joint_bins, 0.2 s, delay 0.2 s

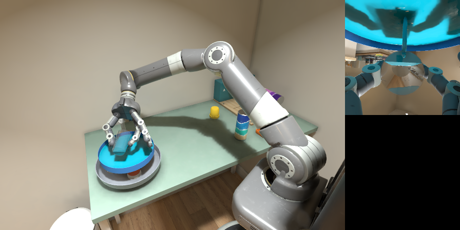R joints 14 50 42 73 -13 109 121, 552 292 169, -58 62 -53, -73 -68 0, 47, tips 0 -38 176, 30 100 174, 0 33 178, -30 100 173. Torso joints 630. Base. Camera 3 535 614, 63 -58 -52, -70 -71 -5

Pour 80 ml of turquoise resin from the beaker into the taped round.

130 133 129 126 130 133 125 54 128 128 128 128 128 128 128 128 128 128 128 128 128 128 128 128
